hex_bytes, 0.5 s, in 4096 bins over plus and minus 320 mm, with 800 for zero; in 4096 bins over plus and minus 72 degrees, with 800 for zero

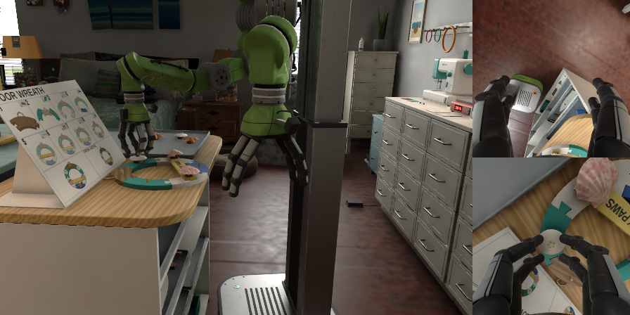R -308 303 1182, 0 100 -1, 83 0 -55, 24, tips 18 -19 147, 18 21 147, -18 20 147, -18 -20 147. L 59 239 699, 0 100 0, -91 0 -42, 126, tips 18 74 147, 18 -74 147, -18 -74 147, -18 74 147. Base. Camera 359, 0 26 96, 100 -1 0

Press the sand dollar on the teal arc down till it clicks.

802804809800800800E228008108028007ED7FD8007EF7FF80080B7FE800800800800800800000800800800800800800800800800800800800800800800
